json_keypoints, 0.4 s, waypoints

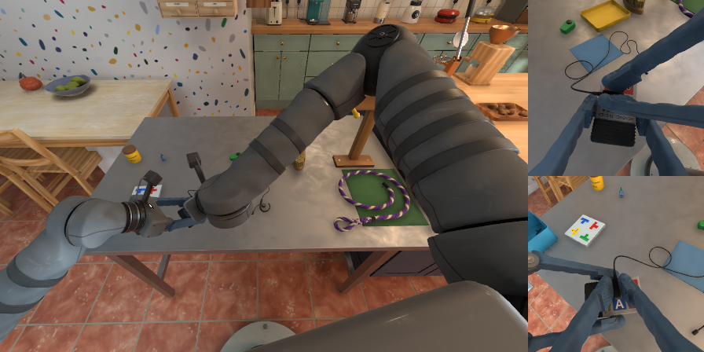R 467 82 143, 61 36 -70, 52 -86 0, 8. L 456 94 112, 41 -59 -69, -86 -51 -7, 54. Camera 97 -19 606, 65 -17 -74, -25 -97 0
{"right": {"points": [393.5, 38.7, 227.2, 459.2, 94.7, 142.6, 473.9, 70.3, 142.7]}, "left": {"points": [406.7, 164.8, 195.2, 424.2, 74.6, 109.6, 487.6, 112.5, 114.7]}}

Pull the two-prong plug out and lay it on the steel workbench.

{"right": {"points": [390.4, 39.2, 239.9, 459.0, 91.4, 155.8, 469.4, 74.2, 156.0]}, "left": {"points": [406.7, 164.8, 195.5, 428.4, 77.2, 110.2, 483.5, 110.1, 114.6]}}
